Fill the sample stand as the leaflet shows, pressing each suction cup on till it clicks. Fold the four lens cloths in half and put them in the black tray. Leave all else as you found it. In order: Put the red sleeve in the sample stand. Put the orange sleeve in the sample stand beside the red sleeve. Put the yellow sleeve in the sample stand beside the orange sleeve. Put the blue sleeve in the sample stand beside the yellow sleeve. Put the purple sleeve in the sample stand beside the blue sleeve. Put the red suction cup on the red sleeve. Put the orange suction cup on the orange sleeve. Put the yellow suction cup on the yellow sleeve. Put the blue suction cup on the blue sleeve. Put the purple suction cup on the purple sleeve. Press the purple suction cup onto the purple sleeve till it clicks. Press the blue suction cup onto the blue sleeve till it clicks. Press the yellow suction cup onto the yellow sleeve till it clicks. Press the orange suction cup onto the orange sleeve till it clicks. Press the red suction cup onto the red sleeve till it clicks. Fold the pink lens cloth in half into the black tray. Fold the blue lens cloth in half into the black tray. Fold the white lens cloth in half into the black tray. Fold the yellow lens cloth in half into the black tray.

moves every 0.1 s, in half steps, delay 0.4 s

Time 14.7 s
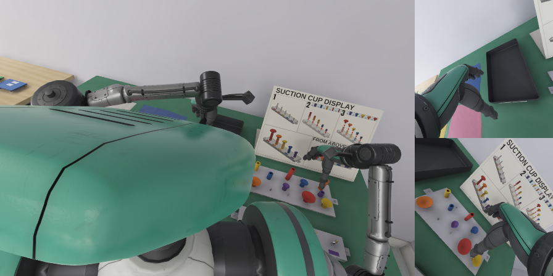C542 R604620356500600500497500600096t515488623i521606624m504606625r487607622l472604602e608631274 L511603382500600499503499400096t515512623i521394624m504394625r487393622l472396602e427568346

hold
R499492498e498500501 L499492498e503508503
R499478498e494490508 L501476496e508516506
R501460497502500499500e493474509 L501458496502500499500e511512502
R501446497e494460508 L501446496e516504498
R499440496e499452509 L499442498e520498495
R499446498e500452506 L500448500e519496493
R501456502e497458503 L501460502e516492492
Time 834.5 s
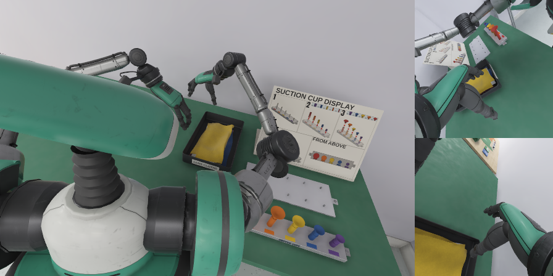C542 R506606435504599514410498544096t515488623i522604625m504606626r487607622l472604602e562596355 L477606388500600501405500531096t515512623i521395625m504393625r487393622l472399604e382578363

R442486497 L416486498
R455490499 L438490499
R470492500 L461492499
L483496500
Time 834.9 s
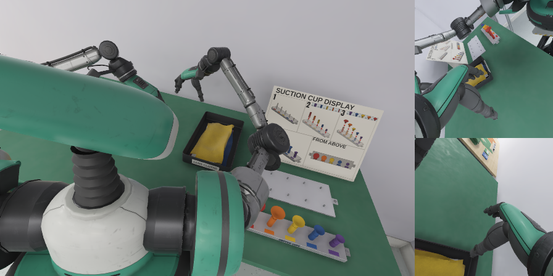C542 R492603435505599514410498545096t515488623i522604625m504606626r487607622l472604602e555594359 L457603387500600500405500531096t515512623i521395625m504393625r487393622l472399604e367580356

R497498499
L500500500
hold
hold
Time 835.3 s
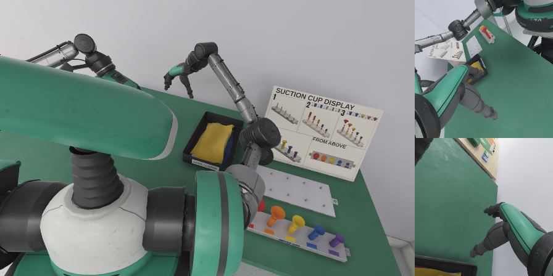C542 R482601435505599514411498545096t515488623i522604625m504606626r487607622l472604602e550593362 L444601387500600500405500531096t515512623i521395625m504393625r487393622l472399604e360582351

hold
hold
hold
hold
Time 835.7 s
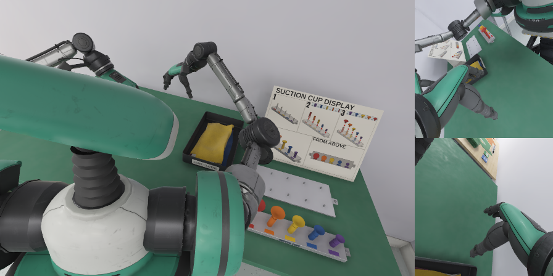C542 R482601435504599514411498545096t515488623i522604625m504606626r487607622l472604602e549592363 L443601387500600500405500531096t515512623i521395625m504393625r487393622l472399604e359582351

hold
hold
hold
hold
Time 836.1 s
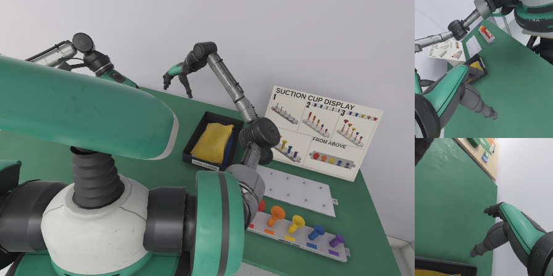C542 R482601435504599514410498544096t515488623i522604625m504606626r487607622l472604602e549593363 L443601387500600500405500531096t515512623i521395625m504393625r487393622l472398604e359582351

hold
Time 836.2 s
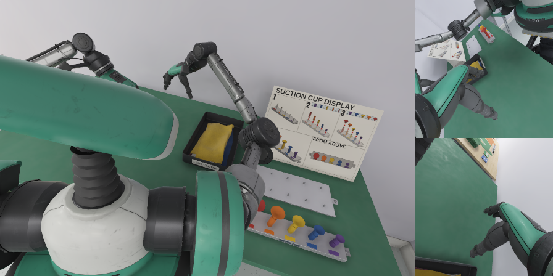C542 R482601435504599514410498544096t515488623i522604625m504606626r487607622l472604602e549593363 L443601387500600500405500531096t515512623i521395625m504393625r487393622l472398604e359582351

hold
hold
hold
hold
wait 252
done
